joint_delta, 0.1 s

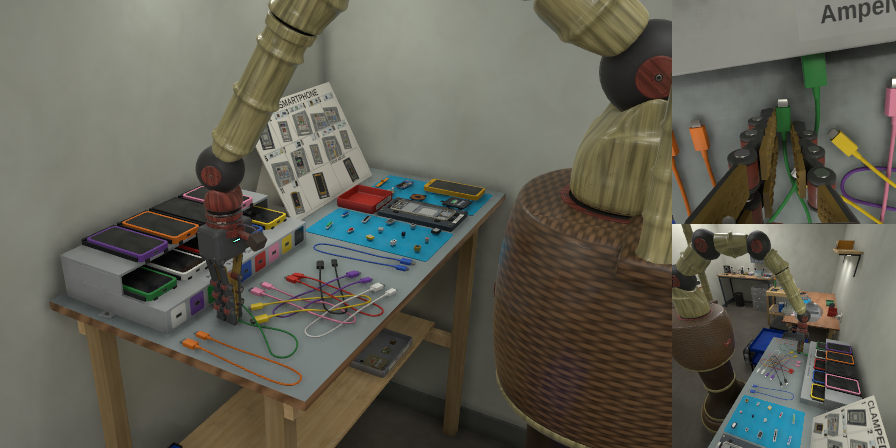R joints -15 51 28 71 0 30 22, 652 169 19, -1 -1 -100, -12 -99 1, 12. Torso joints 417. Base. Camera -38 994 662, 45 -80 -40, -87 -50 1

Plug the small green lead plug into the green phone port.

R500496499502499503502488 B500500500
